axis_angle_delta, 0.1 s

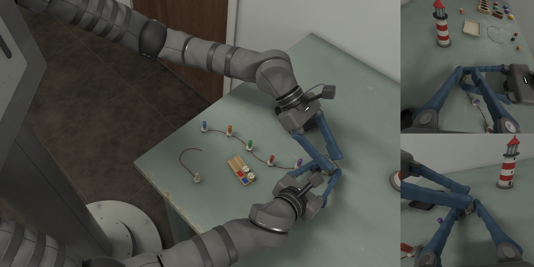R 752 37 825, 65 70 -29, 74 -68 0, 32. L 753 43 860, 59 -55 -59, -65 -76 5, 25. Camera 479 -395 1572, -4 57 -82, 100 5 -2

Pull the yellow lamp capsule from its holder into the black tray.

right position: 0.1 0.1 -0.2; rotation: -0.85 0.17 0.50 0.2; gripper: 3.3
left position: 0.2 -0.2 -1.3; rotation: 0.03 -0.02 1.00 0.9
